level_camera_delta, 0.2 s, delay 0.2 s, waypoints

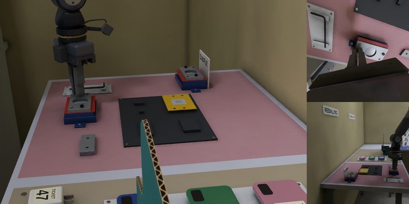R -188 318 882, 1 100 0, 65 -1 -76, 7. Camera 368, -1 37 93, 100 2 0

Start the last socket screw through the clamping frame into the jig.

R500500500500424500506
